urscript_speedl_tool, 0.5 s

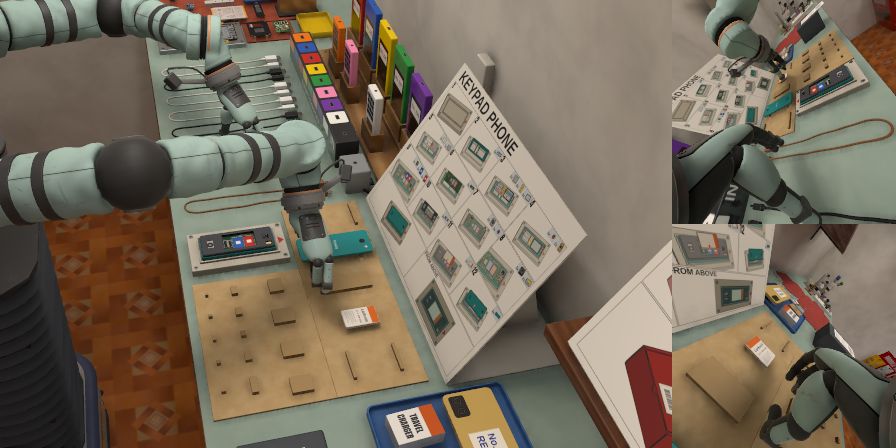R 5 877 847, 1 100 -1, 24 -1 -97, 23, tips 13 15 90, 13 64 91, 6 36 63. L -137 851 1145, 0 100 0, -76 0 66, 81, tips 13 10 103, 18 -89 104, 3 -90 105. Base. Camera 922, 2 67 74, 100 -4 0

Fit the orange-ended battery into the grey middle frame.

speedl(in_tool([0.091, 0.113, 0.026, 0.00, 0.02, 0.00]), a=5) # right
rq_move(183) # right
set_thumb([0.000, 0.000, 0.000]) # right
set_index([0.000, 0.000, 0.000]) # right
set_middle([0.000, 0.000, 0.000]) # right
speedl(in_tool([0.000, 0.000, 0.000, 0.00, 0.00, 0.00]), a=5) # left
rq_move(0) # left
set_thumb([0.000, 0.000, 0.000]) # left
set_index([0.000, 0.000, 0.000]) # left
set_middle([0.000, 0.000, 0.000]) # left
set_base([0.000, 0.000, 0.000])
